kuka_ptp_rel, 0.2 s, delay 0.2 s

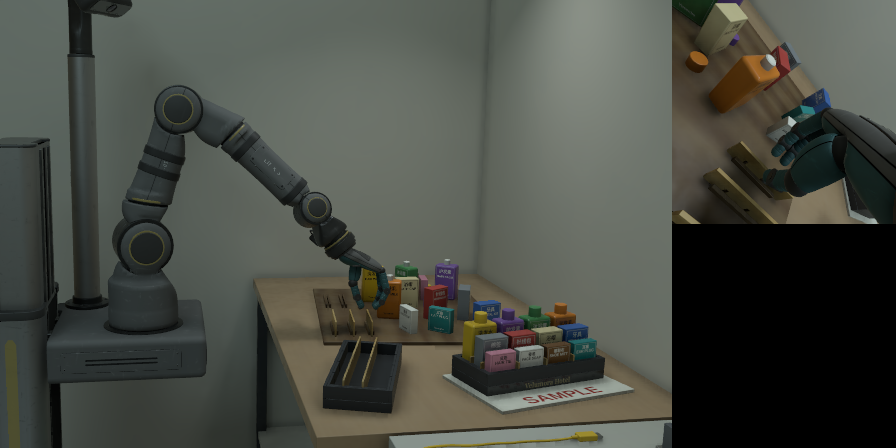R joints -10 9 -16 125 -19 8 18, 493 -46 61, 3 -9 -100, 99 -12 4, 15, tips 13 25 105, 18 53 105, 4 53 106. Torso joints 517. Base. Camera 120 -1564 470, 19 97 -16, 98 -19 2

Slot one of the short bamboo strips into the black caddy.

PTP_REL {A1 -1.07, A2 1.19, A3 -1.21, A4 0.45, A5 -0.74, A6 -1.88, A7 0.90}
GRIP(15.3)
